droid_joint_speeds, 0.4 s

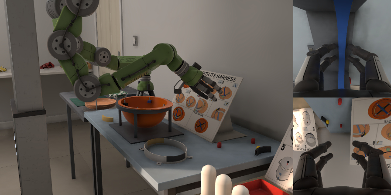R joints 14 -26 41 104 157 80 59, 547 -317 1037, 74 -19 -64, 16 98 -11, 53, tips 19 -34 147, 18 34 147, -18 34 146, -18 -34 147. L joints 15 9 45 32 147 104 -48, 550 321 849, -1 0 -100, 100 -1 -1, 26, tips 18 21 146, 18 -21 146, -18 -21 146, -18 21 147. Torso joints 807. Base. Camera -187 -1293 1293, 41 89 -22, 91 -42 -2

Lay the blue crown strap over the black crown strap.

[0.00, 0.00, 0.00, 0.00, 0.00, 0.00, 0.00, 0.58, 0.000, 0.000, 0.000, 0.000, 0.000, 0.000, 0.000, 0.000, 0.000, 0.000, 0.000, 0.000, 0.00, 0.00, 0.00, 0.00, 0.00, 0.00, 0.00, 0.90, 0.000, -0.017, 0.000, 0.000, 0.019, 0.000, 0.000, 0.018, 0.000, 0.000, -0.018, 0.000, 0.000, 0.000, 0.000, 0.000]
